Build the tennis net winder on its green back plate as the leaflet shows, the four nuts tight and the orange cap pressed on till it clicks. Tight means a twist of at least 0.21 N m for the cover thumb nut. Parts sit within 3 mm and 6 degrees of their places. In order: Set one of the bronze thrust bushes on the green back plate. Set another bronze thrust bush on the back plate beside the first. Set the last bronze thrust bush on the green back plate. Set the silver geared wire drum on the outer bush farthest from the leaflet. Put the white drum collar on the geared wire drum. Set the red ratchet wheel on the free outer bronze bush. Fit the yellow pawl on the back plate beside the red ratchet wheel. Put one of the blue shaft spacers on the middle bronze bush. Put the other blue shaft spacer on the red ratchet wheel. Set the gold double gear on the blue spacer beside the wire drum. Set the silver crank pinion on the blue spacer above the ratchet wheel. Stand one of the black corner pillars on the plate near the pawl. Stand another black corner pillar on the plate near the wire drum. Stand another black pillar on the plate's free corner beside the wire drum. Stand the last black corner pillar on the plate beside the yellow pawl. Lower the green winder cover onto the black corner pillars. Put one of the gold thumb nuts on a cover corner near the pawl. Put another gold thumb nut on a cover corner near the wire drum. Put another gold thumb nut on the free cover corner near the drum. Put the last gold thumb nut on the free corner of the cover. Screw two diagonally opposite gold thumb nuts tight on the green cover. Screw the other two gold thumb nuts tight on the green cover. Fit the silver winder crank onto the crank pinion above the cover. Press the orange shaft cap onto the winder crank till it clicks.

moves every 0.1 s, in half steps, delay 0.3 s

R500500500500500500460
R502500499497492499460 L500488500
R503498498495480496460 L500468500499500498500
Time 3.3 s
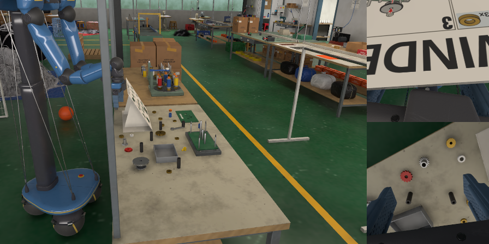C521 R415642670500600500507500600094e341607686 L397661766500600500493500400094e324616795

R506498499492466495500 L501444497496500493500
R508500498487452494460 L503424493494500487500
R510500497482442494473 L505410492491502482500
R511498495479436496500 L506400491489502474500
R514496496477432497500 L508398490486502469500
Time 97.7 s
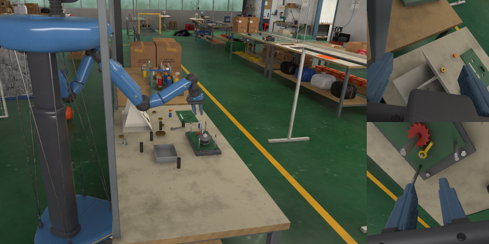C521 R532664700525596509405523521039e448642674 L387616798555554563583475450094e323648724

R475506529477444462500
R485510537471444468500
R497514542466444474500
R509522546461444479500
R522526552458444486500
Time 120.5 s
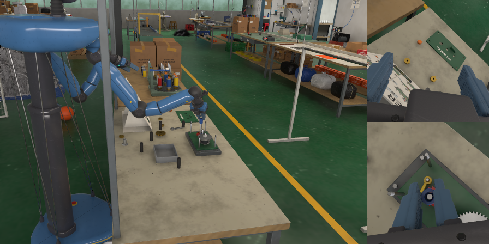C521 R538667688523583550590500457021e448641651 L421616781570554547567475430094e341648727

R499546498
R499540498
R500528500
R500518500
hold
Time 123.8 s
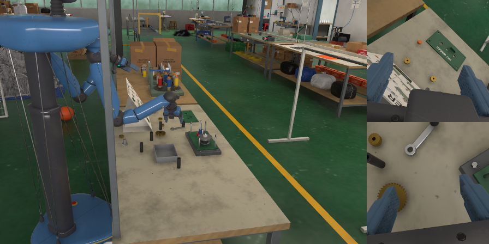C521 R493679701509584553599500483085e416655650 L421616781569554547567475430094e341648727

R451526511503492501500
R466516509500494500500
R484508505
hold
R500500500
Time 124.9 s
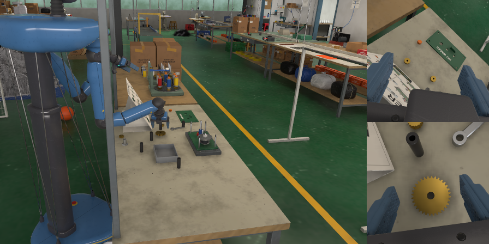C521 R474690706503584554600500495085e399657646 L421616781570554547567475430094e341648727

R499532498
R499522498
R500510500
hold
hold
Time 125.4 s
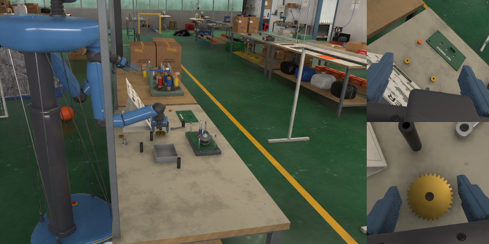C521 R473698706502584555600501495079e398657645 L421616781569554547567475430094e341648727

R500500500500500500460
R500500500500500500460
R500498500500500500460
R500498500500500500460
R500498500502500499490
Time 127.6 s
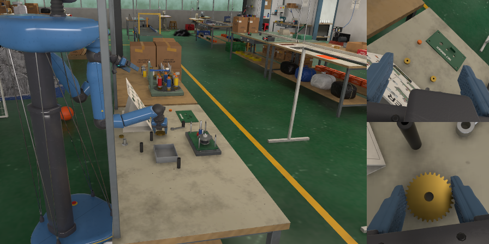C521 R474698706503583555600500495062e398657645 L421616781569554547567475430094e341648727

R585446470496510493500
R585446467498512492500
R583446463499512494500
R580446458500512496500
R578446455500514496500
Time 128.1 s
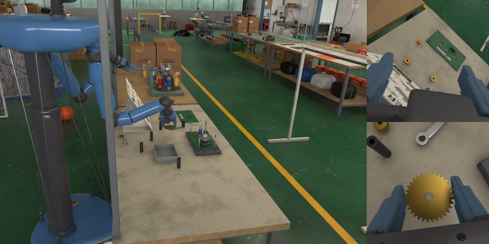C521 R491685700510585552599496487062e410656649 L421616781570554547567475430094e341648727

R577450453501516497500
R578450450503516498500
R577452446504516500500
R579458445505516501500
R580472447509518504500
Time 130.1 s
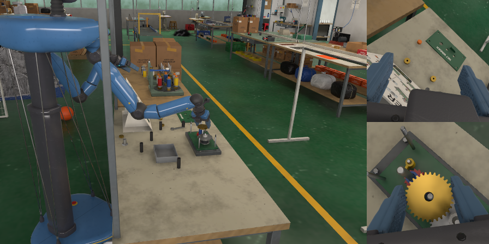C521 R540675676524583550590500457062e448642646 L421616781569554547567475430094e341648727

R500526500
R497518499498500501500
R497508499
hold
hold
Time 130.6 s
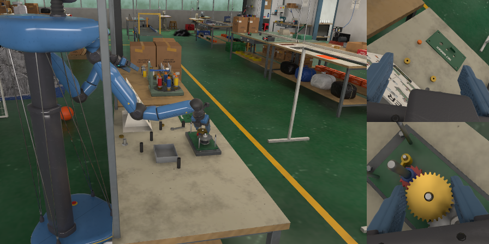C521 R540681676524583550590500457062e447643646 L421616781569554547567475430094e341648727

R500500500500500500514
R500500500500500500506
hold
hold
hold
hold
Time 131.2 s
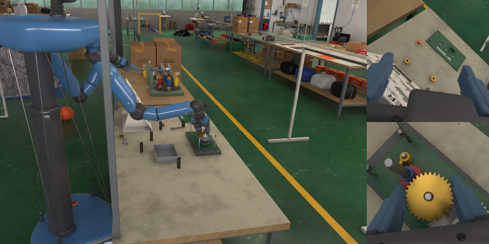C521 R540682676524584549590500457064e447643646 L421616781570554547567475430094e341648727

R499490498
R499472498
R494452506501500497500
R488436514500498493500
R473438528498494485473
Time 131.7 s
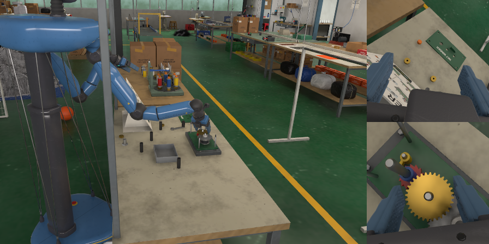C521 R540681676523584549590500457068e447643646 L421616781569554547567475430094e341648727

R457452545497492476500
R448470557497490469500
R447484558496490467500
R447492558496490467500
R447494558494490466500
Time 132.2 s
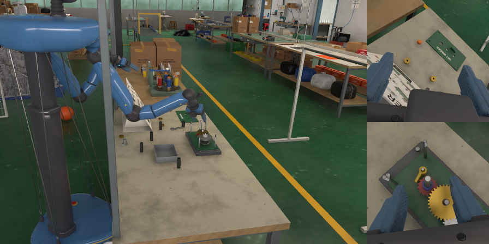C521 R533667684534580549591486461051e441646648 L421616781569554547567475430094e341648727

R447496558494490466500
R445498557494492466500
R445502557492492467500
R445504557492492467500
R450512552494494471500
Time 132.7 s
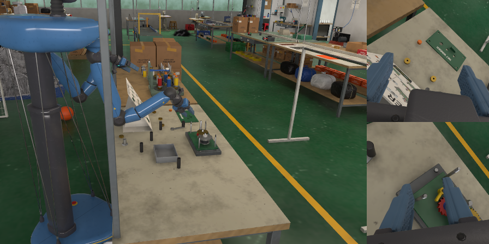C521 R518665700553569549585455471041e419655651 L421616781569554547567475430094e341648727

R455522546493494474500
R467528534495496480500
R483530518498498489500
R492524507
hold
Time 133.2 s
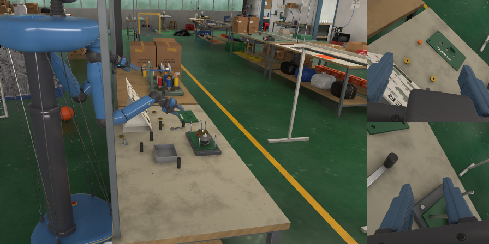C521 R505668715568556547570431481041e401657647 L421616781569554547567475430094e341648727

hold
hold
B498499501
B492496504
B483493509
B473489513
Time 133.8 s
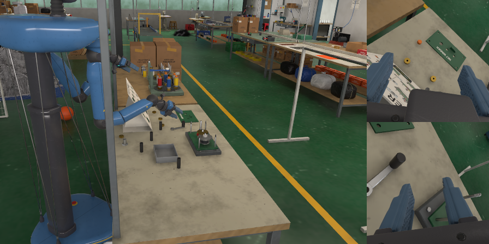C521 R503672716569554547568429481041e398657645 L421616781570554547567475430094e341648727

R498496492 B465486517
B458483520
B453480523
B448478526
B446477527
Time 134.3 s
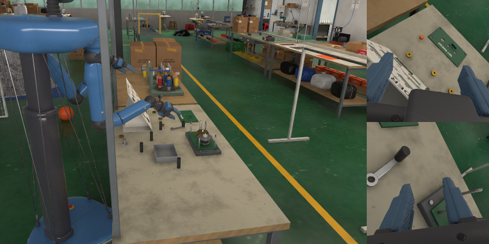C521 R499672711567555550569429484041e396657635 L414616773568554550570475433094e336648715

B445476527
B446477527
B447478527
B450479525
B455481522
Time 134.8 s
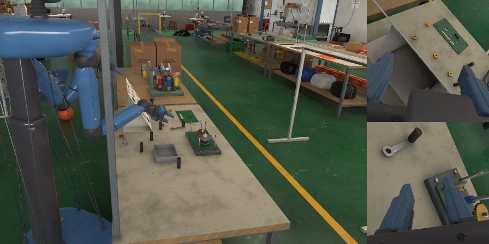C521 R488672695562554556570429491041e393657610 L398616748562554556576475440094e326648683

B462484519
B469487515
B477491511
R500502504499500498500 B486495507
hold
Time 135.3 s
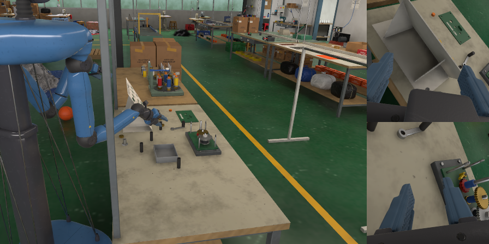C521 R479672680557554562571429497041e393657587 L385615724557554562581475447094e319648653

hold
hold
hold
hold
hold
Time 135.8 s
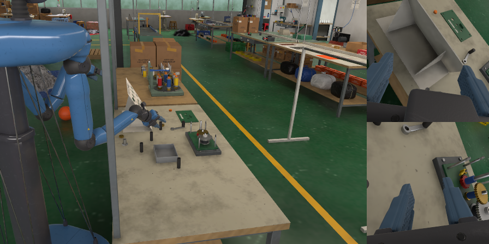C521 R478672676556554563570429499041e393657581 L382615718556554563582475449094e318648646

hold
hold
hold
hold
R486504497497498507500
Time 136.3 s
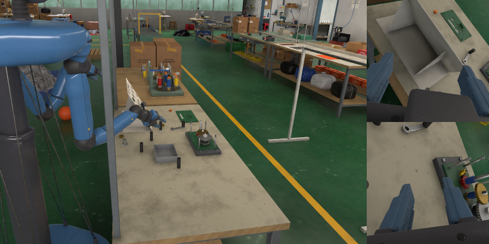C521 R478672676556554563570429499041e393657581 L382615718556554563582475449094e318648646

R470508493494494513500
R453512491492490517500
R439518493488488523500
R431522490486486527500
R424522487487486529500
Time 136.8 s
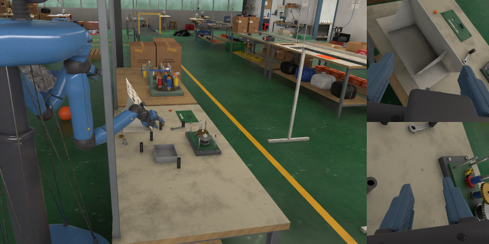C521 R474673676552558563574432502041e393657580 L382616719556554563582475449094e318648646

R422522487488484531500
R422522487486484532500
R422520487486484532500
R422520487489482532500
R420520488489482532500
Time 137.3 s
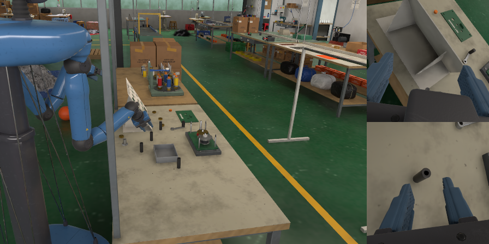C521 R455679673527575560587454519041e391657578 L382616719556554563582475449094e318648646

R422520487491482531500
R429516487492484529500
R438514486492486526500
R453510491495490519500
R468506494497494514500
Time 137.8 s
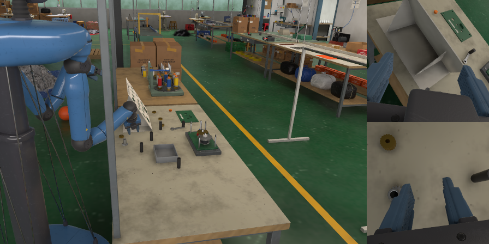C521 R433685669494584554592483537041e390657577 L382616719556554563582475449094e318648646

R484504496498496508500
hold
hold
hold
hold
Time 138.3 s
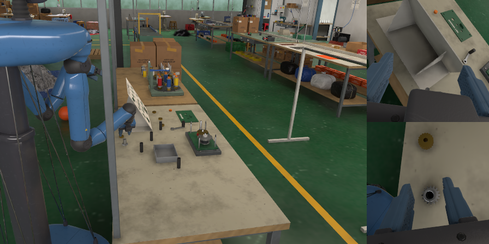C521 R422687667476584549590500544041e390657576 L382616719556554563582475449094e318648646

hold
R498500501
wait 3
R501512497500500500494
R501526495
R500534496
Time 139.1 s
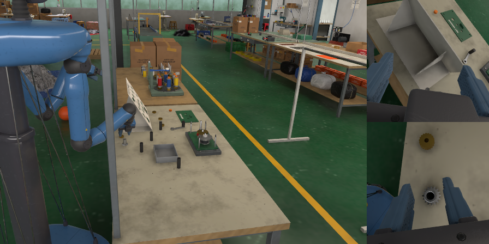C521 R422687667476584549589500545041e390657576 L382616719556554563582475449094e318648646

R499536498
R500530500
R500522500
R500512500
hold
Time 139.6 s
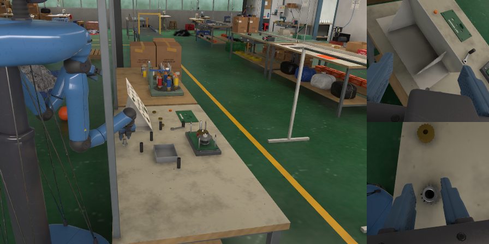C521 R422694667475584549589500545035e389657575 L382616719556554563582475449094e318648646

hold
R500498500500500500464
hold
hold
hold
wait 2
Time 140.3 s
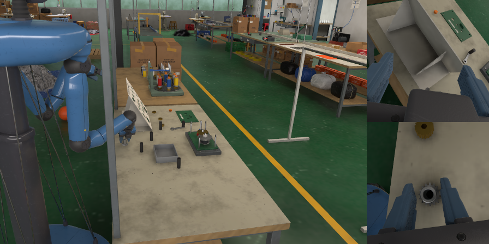C521 R422697667475584549589500545035e388657575 L382616719556554563582475449094e318648646

hold
hold
R504480500
R512462500500504500500
R537454508497510499500
R567454513496516500500
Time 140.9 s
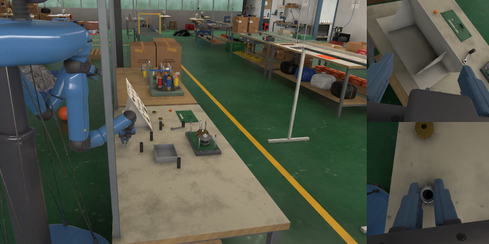C521 R422697667475584549589500545020e388657575 L382616719556554563582475449094e318648646

R589458516494522501500
R600464519495526499500
R604468521493528497500
R605468518495528499500
R605468518496528498500
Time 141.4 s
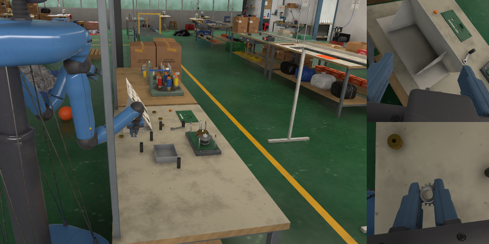C521 R438685669482585549595502531020e395657583 L382616719556554563582475449094e318648646

R603470519498528497500
R604468521498528497500
R605468518499528498500
R605468518499528498500
R605468518501528497500
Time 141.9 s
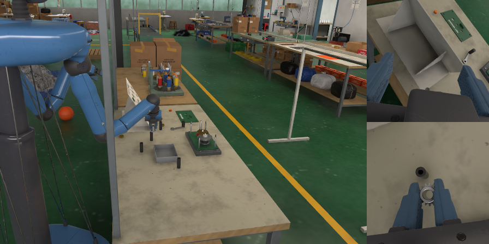C521 R468677675497587549600501505020e411654596 L382616719556554563582475449094e318648646

R603468519502528496500
R603468519502528496500
R603468519503528498500
R605468518503528498500
R606468520505528497500
